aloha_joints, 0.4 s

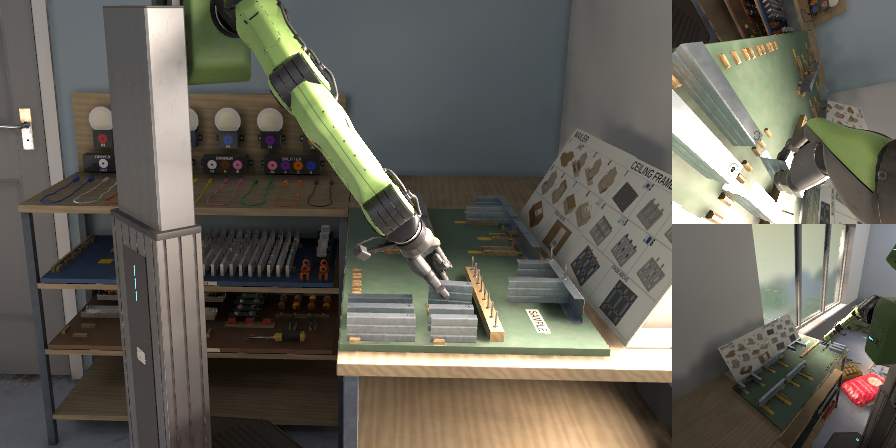R joints -46 62 42 51 4, 149 -684 78, 36 -47 -81, 70 71 -10, 0, tips 16 41 124, 24 53 125, 5 51 125, -10 43 56. Torso joints 887. Base. Camera -792 -1576 579, 59 76 -28, 79 -61 0
[-0.808, 1.087, 0.733, 0.897, 0.069, 0.00, 0.016, 0.041, 0.124, 0.024, 0.053, 0.125, 0.005, 0.051, 0.125, -0.010, 0.043, 0.056, 0.887, 0.000, 0.000, 0.000]

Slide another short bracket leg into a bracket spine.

[-0.810, 1.091, 0.731, 0.902, 0.072, 0.00, 0.016, 0.062, 0.115, 0.022, 0.044, 0.122, 0.005, 0.041, 0.120, -0.010, 0.043, 0.056, 0.930, 0.000, 0.000, 0.000]
